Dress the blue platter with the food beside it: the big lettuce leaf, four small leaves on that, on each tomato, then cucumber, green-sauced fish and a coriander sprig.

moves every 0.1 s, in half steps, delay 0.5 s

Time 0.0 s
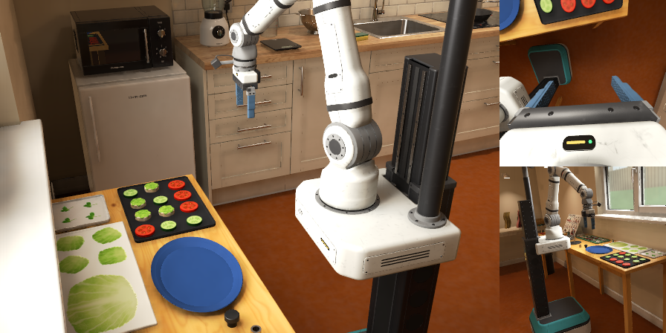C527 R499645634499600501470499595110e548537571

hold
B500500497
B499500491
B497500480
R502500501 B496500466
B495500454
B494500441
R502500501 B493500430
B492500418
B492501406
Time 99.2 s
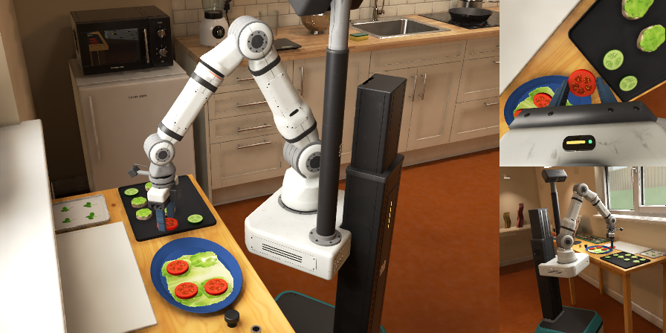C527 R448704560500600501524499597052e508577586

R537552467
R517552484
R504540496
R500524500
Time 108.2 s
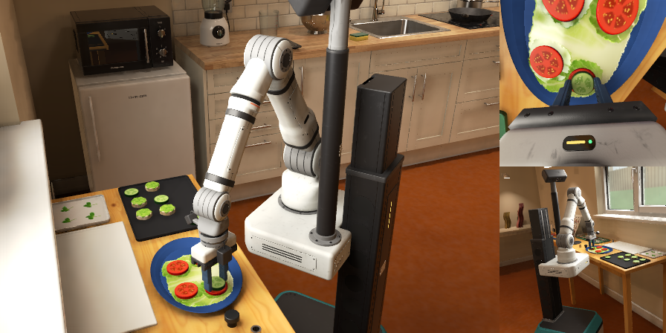C527 R482714510500600500567500574042e516584559

hold
hold
R499476502
R496454509
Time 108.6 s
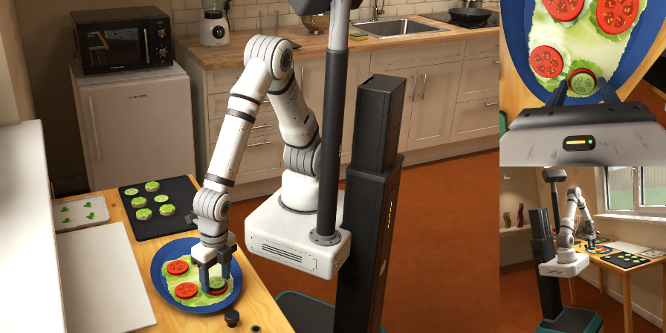C527 R482714510500600500567500574060e516584559

R482444536
R469452567501498498503
R458470589
R455488598500498500500
R454500602
R452500606500498500500
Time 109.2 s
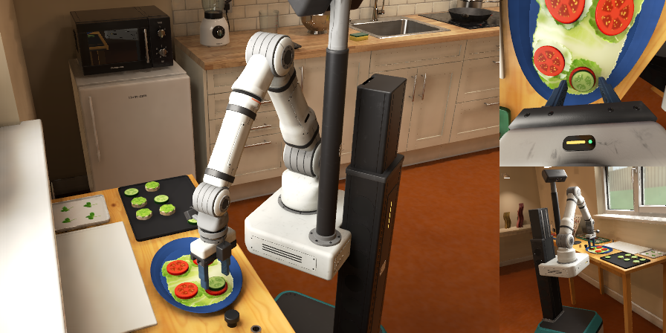C527 R481708511500600500567500574060e518580565

R450500605
R451500603
R451500603502498501500
R453500604
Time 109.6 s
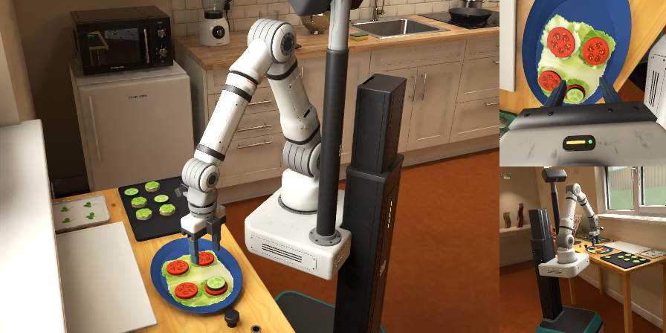C527 R473703530500600500566500575063e517576577

R450502605502498501500
R450502605500498500500
R451500603
R451500603502498501500
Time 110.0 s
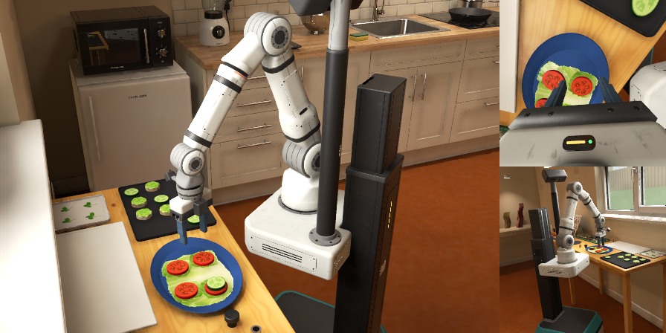C527 R462703551500600499565500576063e515575586

R449500602
R448500604502498501500
R448500604
R450502605500498500500
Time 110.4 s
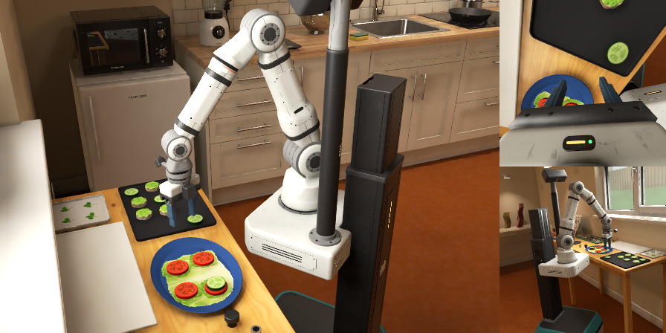C527 R451703576500600499564501577063e511575594

R452502601
R453504595502498501500
R462510577
R472518557503498499500
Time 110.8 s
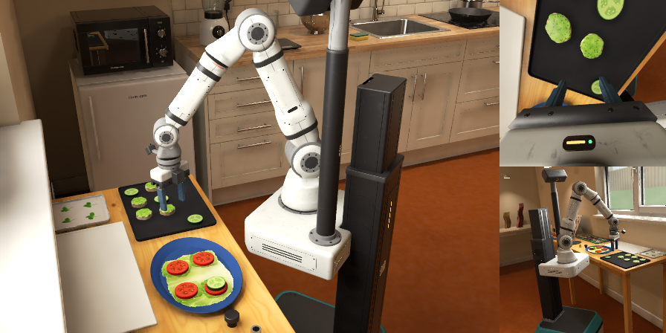C527 R442703594500600499563500578063e505577601

R483520534
R493518514
R499512502
hold
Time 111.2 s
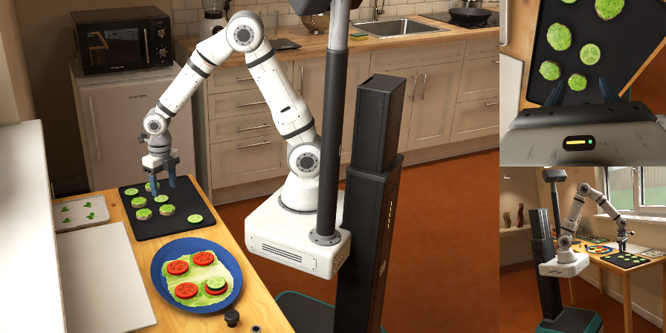C527 R433704615500600499562501578063e499580609

hold
hold
R500516500
R500532500
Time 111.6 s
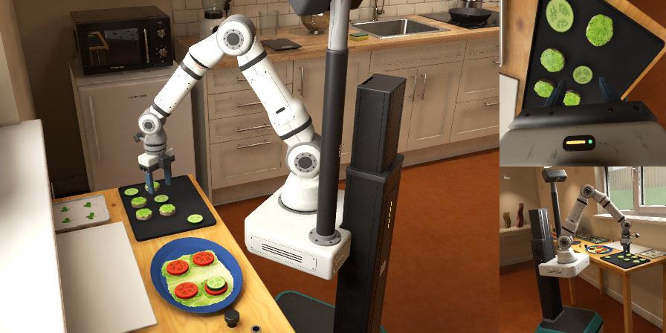C527 R430708621500600500562500579063e495583611

R502542501
R502540501
R500530500
R500518500
R501506498
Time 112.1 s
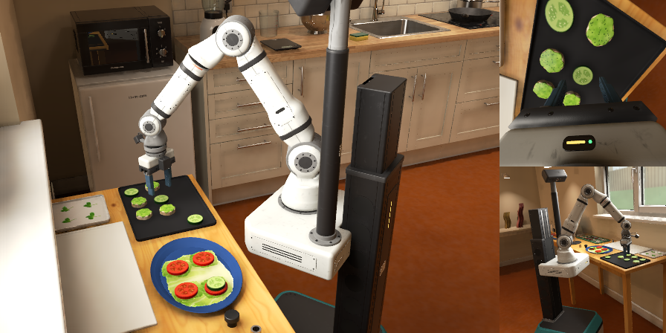C527 R430711621500600500562499579063e493584612

hold
hold
R500500500499500502478
hold
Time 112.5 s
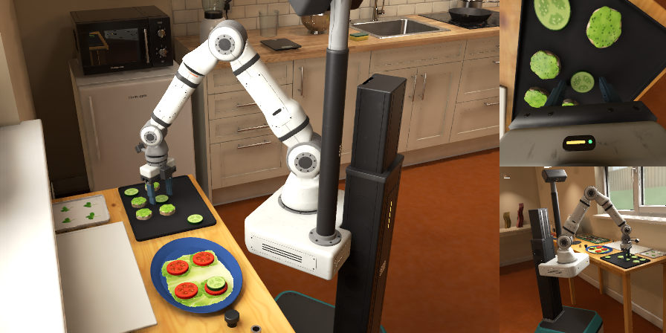C527 R430717621500600500562499579063e489587612

R500500500500500500500
hold
hold
hold
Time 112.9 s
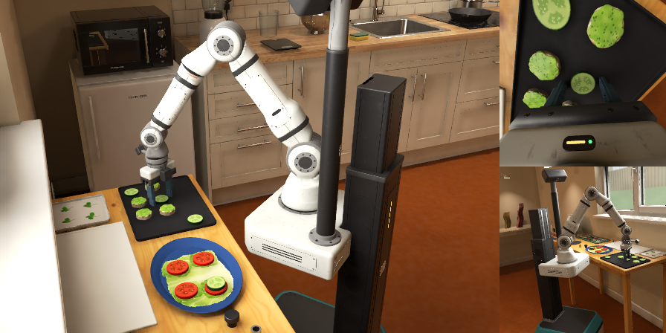C527 R430718621500600500562500579063e489587612

R502498501
R502484501
R500470500
R500464500
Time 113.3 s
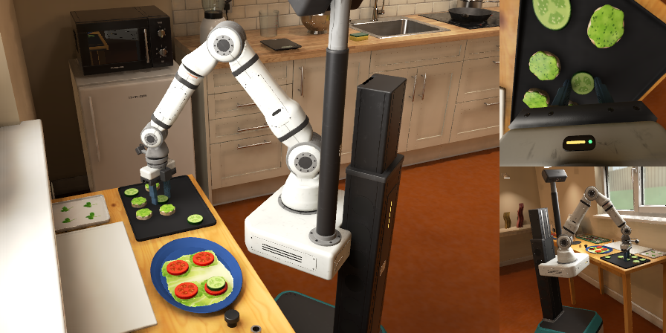C527 R430718621500600500562500579043e488587612

R500468500
R500474500
R498480499
R500490500
hold
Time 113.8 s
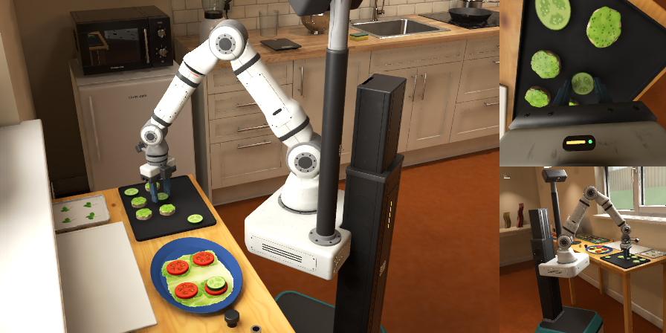C527 R430714621500600500562500579042e492584612

hold
R506490479
R514480453
R522472424
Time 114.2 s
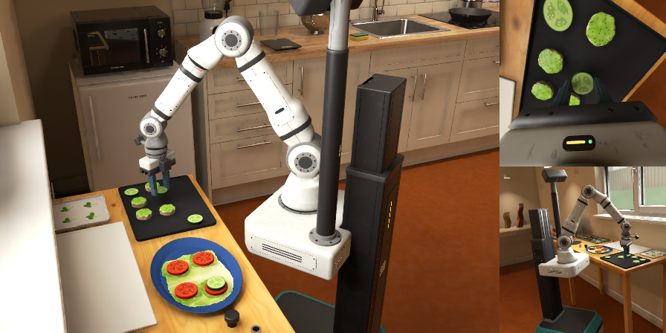C527 R430709621500600500562500579042e494583611

R528474407
R531482397
R533492393
R532498395
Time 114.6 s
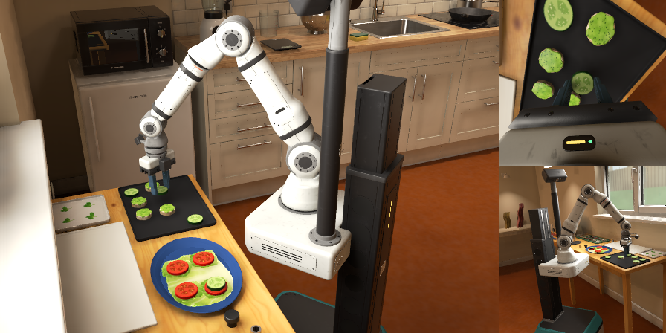C527 R431707616500600500562500579042e496581609

R530498394
R531498393
R531500393
R531502393
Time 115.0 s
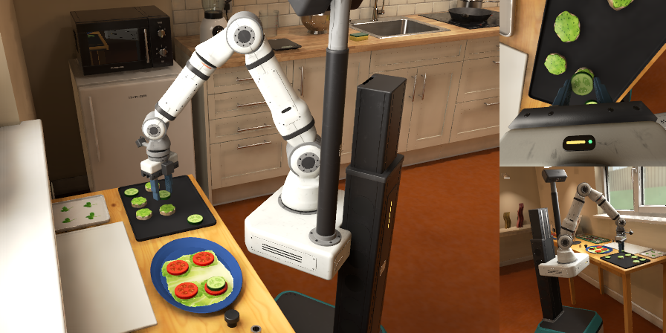C527 R437703599500600501562500579042e503578601

R530500394
R531500393
R531500393
R531500393500500500500
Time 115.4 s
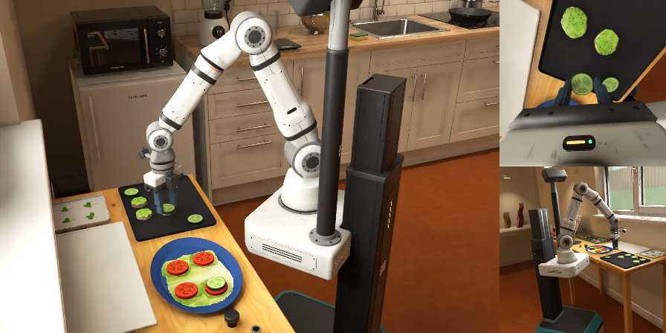C527 R443703576500600501562500579042e506577592

R531500393
R531500393
R528500393
R528500393
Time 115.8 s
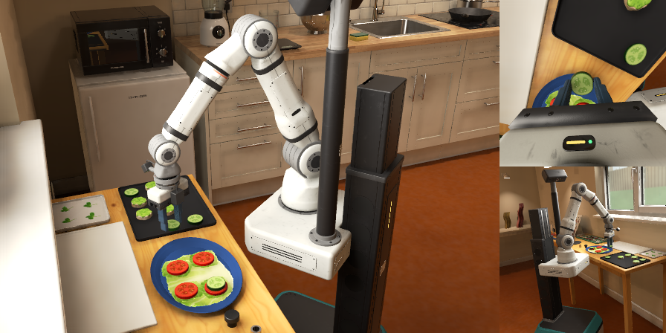C527 R451703552500600500562500579042e508578583

R530504394
R528516402
R524530416
R514544445
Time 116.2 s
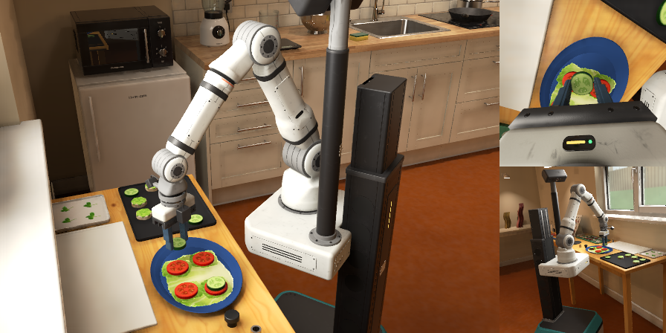C527 R456703532500600501562499579042e509580573

R507548472
R504538493
R501522498
R500510500
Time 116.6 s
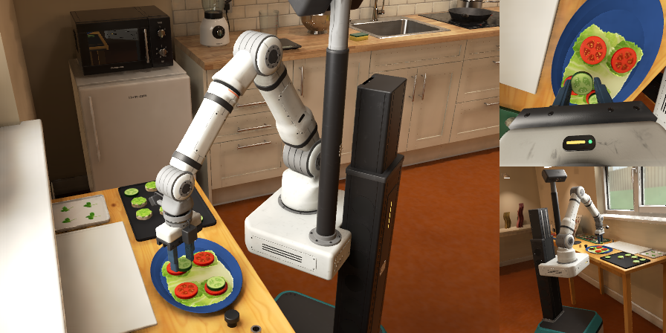C527 R462705511500600501562499579042e509585562

hold
R499500502
hold
hold
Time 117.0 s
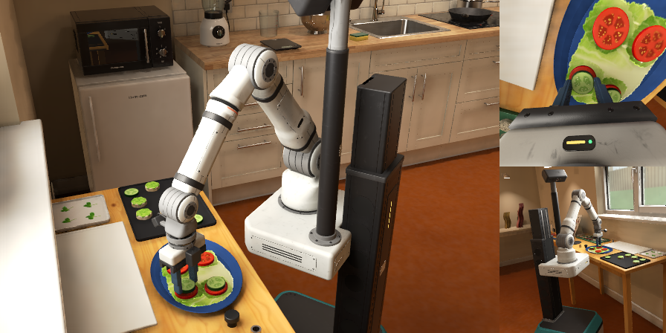C527 R464714506500600501562499579042e506589556

hold
R500500500500500500518
hold
hold
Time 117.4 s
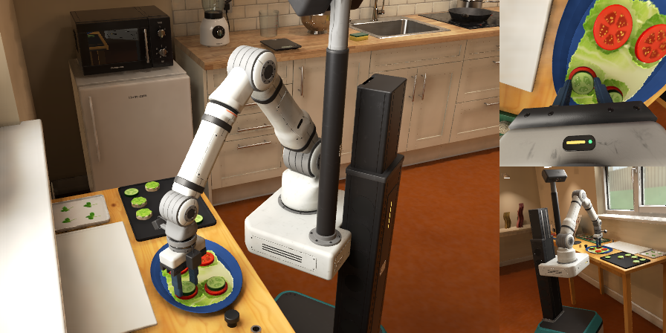C527 R464714506500600500562500579042e506590556

hold
hold
hold
hold
hold
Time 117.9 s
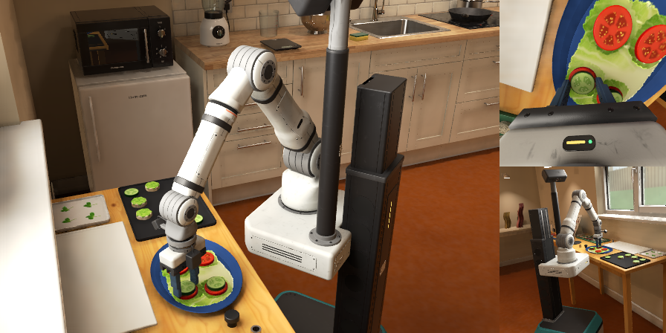C527 R464714506500600500562500579058e506590556

R501476503
R500454509
R498444539
R497454572
R497470597500502500500
R497486606
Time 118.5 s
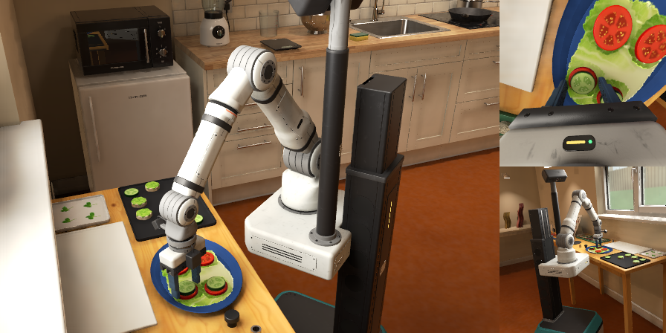C527 R464713506501600500562499579060e507589557

R497498610500502500500
R496500612500504500500
R498500613
R496500612
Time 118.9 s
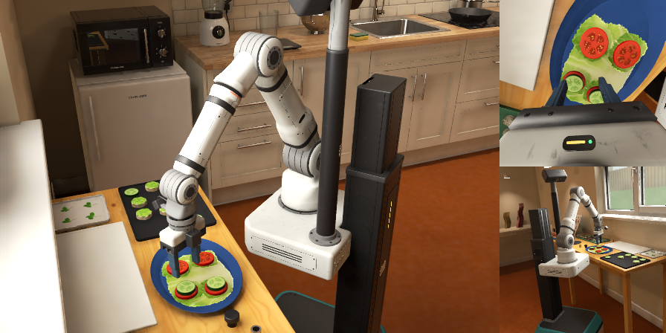C527 R463704519500600500562500579060e511582568

R498500613503502499500
R496500612
R497500610502502501500
R497500610502502501500
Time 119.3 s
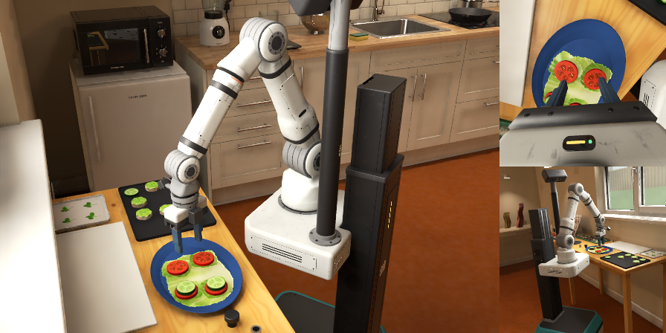C527 R462703542500600499564501577060e514577580

R498500608500504500500
R497504601
R497510583
R496516563503502499500
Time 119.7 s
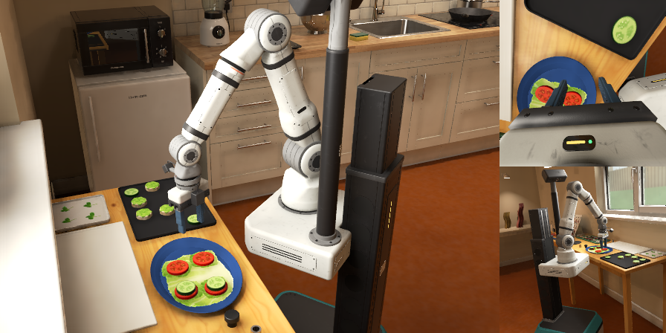C527 R462703565500600500565500576060e517574590

R497520537
R499520515
hold
hold
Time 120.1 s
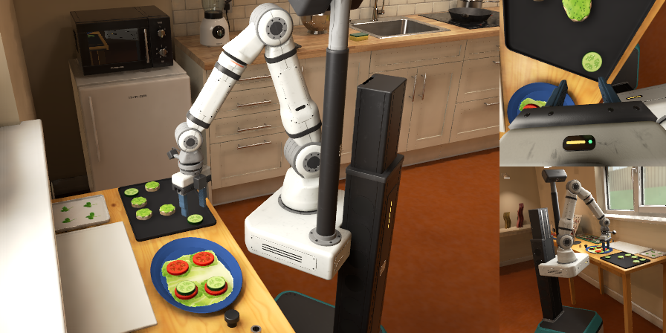C527 R461705587500600499566501575060e518572598

R500500500
hold
R500502500
R497516501
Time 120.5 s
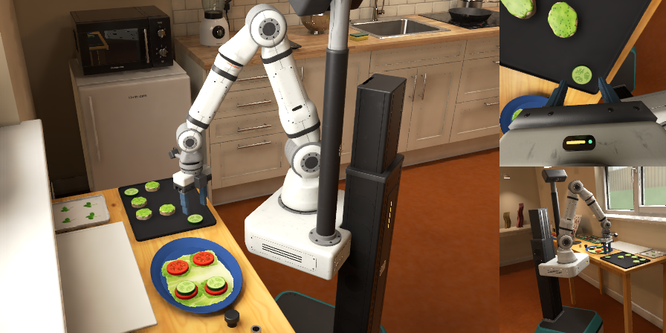C527 R461708590501600500567500575060e515573599

R497532501
R497542501
R498540499
R498528499
R500518500
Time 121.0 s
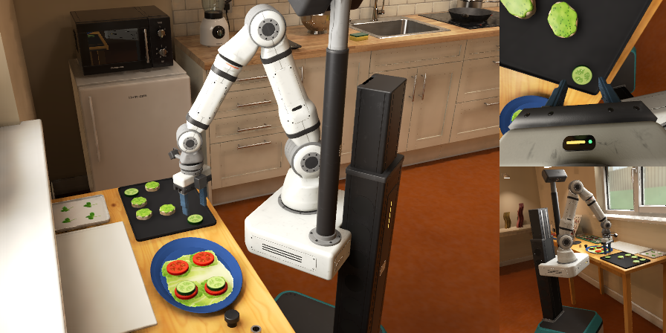C527 R461708590500600500567500575060e513574599

hold
R500502500
hold
R500500500500500500481
